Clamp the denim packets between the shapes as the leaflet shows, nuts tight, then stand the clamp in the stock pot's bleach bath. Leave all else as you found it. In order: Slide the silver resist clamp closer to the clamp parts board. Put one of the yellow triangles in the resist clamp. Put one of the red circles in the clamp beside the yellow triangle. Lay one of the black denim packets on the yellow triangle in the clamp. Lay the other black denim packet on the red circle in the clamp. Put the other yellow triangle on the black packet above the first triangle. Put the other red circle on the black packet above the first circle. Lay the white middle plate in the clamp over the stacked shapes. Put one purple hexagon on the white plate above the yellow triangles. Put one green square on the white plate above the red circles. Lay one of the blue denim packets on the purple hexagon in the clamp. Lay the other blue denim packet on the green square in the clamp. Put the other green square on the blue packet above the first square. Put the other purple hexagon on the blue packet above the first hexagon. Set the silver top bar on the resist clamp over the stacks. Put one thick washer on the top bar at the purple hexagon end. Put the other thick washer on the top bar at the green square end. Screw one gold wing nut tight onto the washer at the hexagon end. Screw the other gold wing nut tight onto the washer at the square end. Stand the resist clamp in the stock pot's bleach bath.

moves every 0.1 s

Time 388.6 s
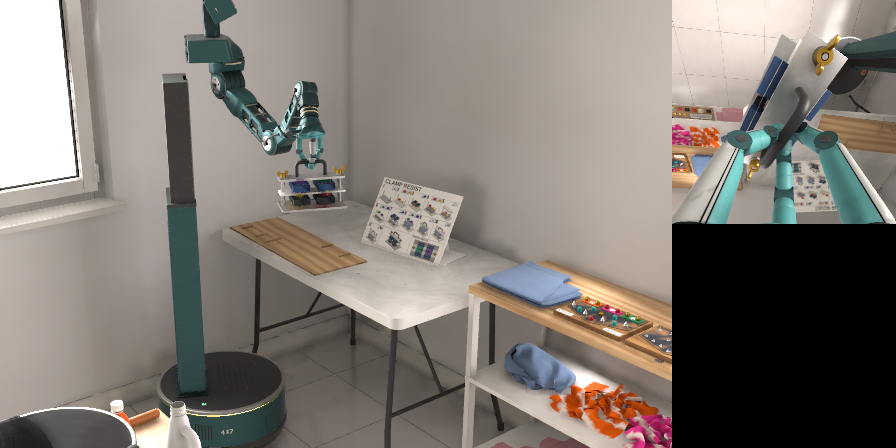C519 R478693955500600501480499598000t500492653i505503652m494503651e450685999

B460501476
B471501483
R503490505t500526483 B484501491
B495500496
B502500494
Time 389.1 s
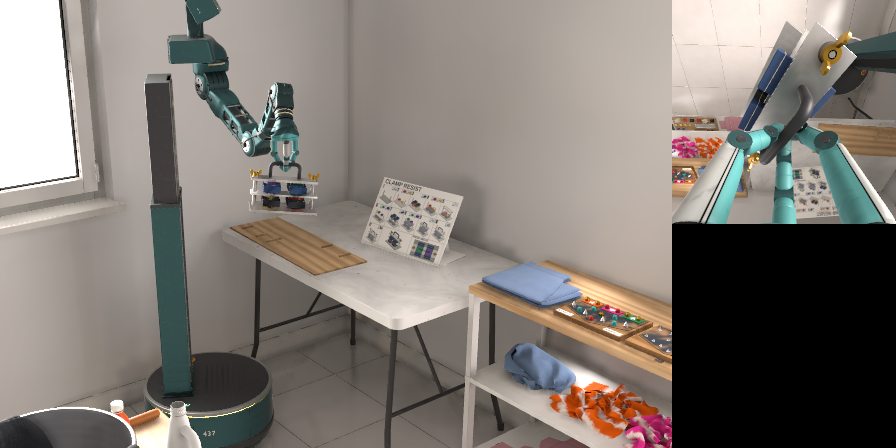C519 R461693949500600501484499599000t500492653i505503652m494503651e434685999

B505500485
R501489504 B507500475
R494488501 B508500465
B509500456
R491488499 B511500448
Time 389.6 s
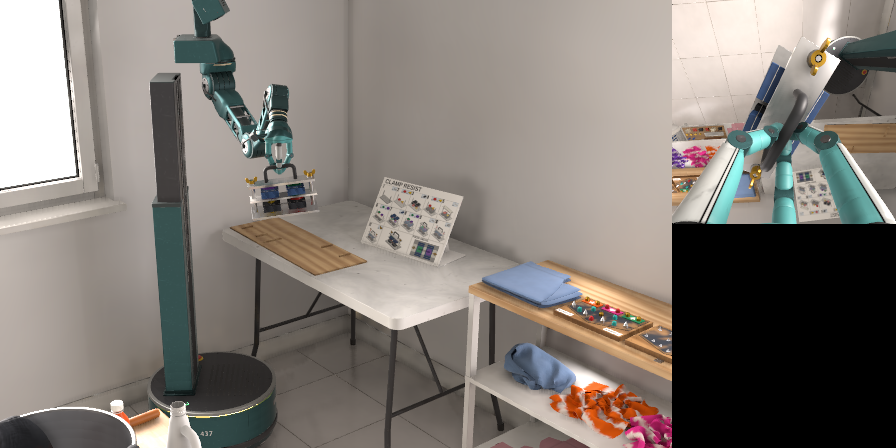C519 R454693940500600501496499600000t500492653i505503652m494503651e432685996

R494489500 B514500442
R498489502 B515499436
B517499430
B518499426
R499488504 B519499423
